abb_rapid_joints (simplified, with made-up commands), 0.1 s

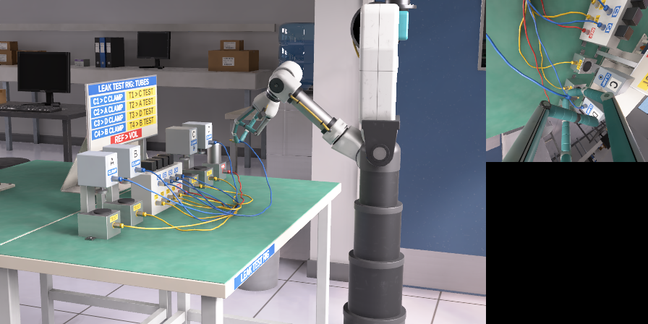R joints -5 16 15 134 4 -94 20, 460 -478 189, 57 -30 -76, 68 -33 65, 37, tips 0 53 154, 10 3 198, -10 3 198. Torso joints 467. Base. Camera -22 1854 562, 19 -96 -18, -98 -20 0
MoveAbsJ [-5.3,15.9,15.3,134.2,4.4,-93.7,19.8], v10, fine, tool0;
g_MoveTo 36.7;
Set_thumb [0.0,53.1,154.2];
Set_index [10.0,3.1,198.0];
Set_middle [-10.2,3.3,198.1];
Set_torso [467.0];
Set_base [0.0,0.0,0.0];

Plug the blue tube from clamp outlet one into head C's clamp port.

MoveAbsJ [-0.2,21.0,14.7,127.1,15.7,-90.2,12.5], v300, fine, tool0;
g_MoveTo 21.8;
Set_thumb [0.0,53.1,154.1];
Set_index [0.0,0.8,195.0];
Set_middle [-0.4,1.7,194.9];
